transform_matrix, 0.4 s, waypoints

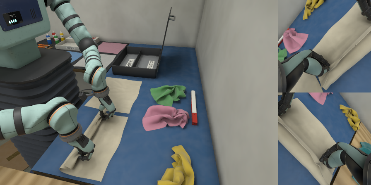R 380 -252 23, -44 -2 -90, 90 3 -44, 0, tips 10 45 99, 17 40 103, 2 43 104. L 375 -61 23, -44 -2 -90, -90 -3 44, 0, tips 14 -38 103, 20 -46 105, 3 -45 104. Base. Camera 662 -528 527, -21 79 -58, 97 25 0
right matrix: -0.038 0.899 -0.436 0.380 0.999 0.034 -0.017 -0.252 -0.001 -0.437 -0.900 0.023; gripper: 0.000; thumb: 0.010 0.045 0.099; index: 0.017 0.040 0.103; middle: 0.002 0.043 0.104
left matrix: 0.037 -0.896 -0.443 0.375 -0.999 -0.032 -0.017 -0.061 0.001 0.443 -0.897 0.023; gripper: 0.000; thumb: 0.014 -0.038 0.103; index: 0.020 -0.046 0.105; middle: 0.003 -0.045 0.104
base: 0.000 0.000 0.000

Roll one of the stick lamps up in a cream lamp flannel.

right matrix: -0.038 0.899 -0.436 0.384 0.999 0.034 -0.018 -0.252 -0.001 -0.436 -0.900 0.024; gripper: 0.009; thumb: 0.013 0.028 0.104; index: 0.018 0.051 0.105; middle: 0.003 0.050 0.105
left matrix: 0.036 -0.896 -0.442 0.379 -0.999 -0.032 -0.017 -0.062 0.001 0.442 -0.897 0.024; gripper: 0.012; thumb: 0.012 -0.026 0.105; index: 0.017 -0.051 0.105; middle: 0.003 -0.051 0.106
